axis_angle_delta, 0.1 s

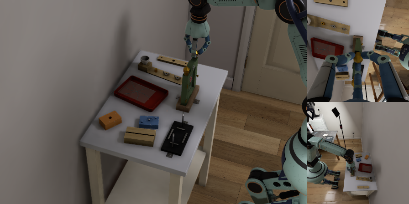R 467 -91 206, 0 0 -100, -93 37 0, 19, tips 0 -16 146, 15 9 146, -16 9 146. Base. Camera 43 1356 1315, 28 -68 -68, -92 -39 1

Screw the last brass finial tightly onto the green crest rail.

position: 0.0 0.0 -0.1; rotation: -0.06 0.02 -1.00 7.5; gripper: 0.4; thumb: 0.0 0.9 -0.4; index: -1.1 -0.6 -0.6; middle: 1.1 -0.7 -0.6
base: 0.0 0.0 0.0
